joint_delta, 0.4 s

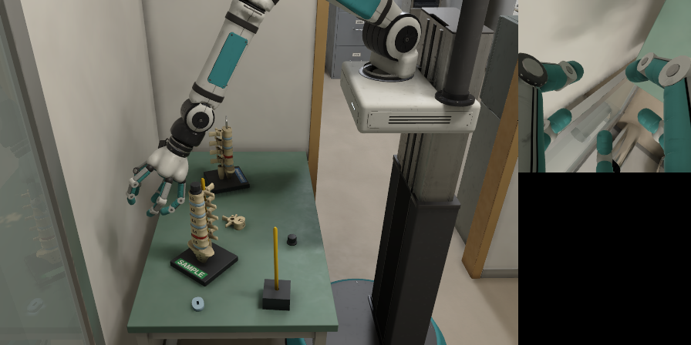R joints -24 50 100 7 -4 -129, 677 276 1015, 51 22 -83, -75 59 -31, 73, tips 0 -45 147, 43 -14 147, 26 36 147, -26 36 147, -42 -14 147. Torso joints 888. Base. Camera 396 1250 1679, 1 -86 -51, -100 -1 0

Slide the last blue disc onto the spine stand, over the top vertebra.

R433602377451675391501t500500500i500500500m500500500r500500500l500500500 B500500500
